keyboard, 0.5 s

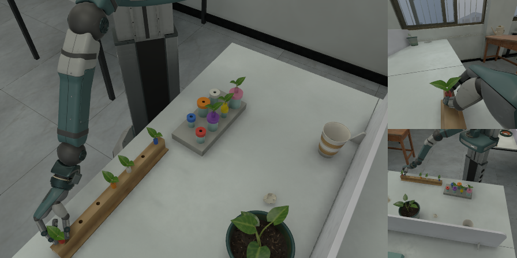R -370 869 345, 34 70 -63, -88 0 -47, 5, tips 15 31 124, 16 60 126, 6 43 74. Base. Camera 938, 0 76 65, 100 0 0

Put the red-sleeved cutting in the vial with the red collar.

> r24 x5 thumb 1 5 -1 index 1 -6 -1 middle 1 0 -4
